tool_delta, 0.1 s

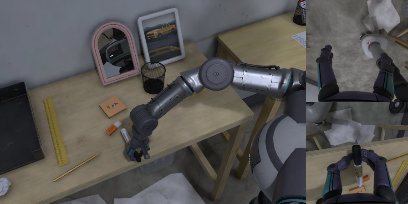R -62 819 481, -16 99 -7, -90 -17 -41, 11, tips 0 -11 96, 8 11 97, -8 11 97. L -23 761 164, 0 100 0, 35 0 94, 83, tips 0 50 96, 8 -49 97, -8 -49 97. Camera 882, -1 76 65, 100 2 0

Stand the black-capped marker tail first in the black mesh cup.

R489498483486503517489t500512495i500491496m500490496
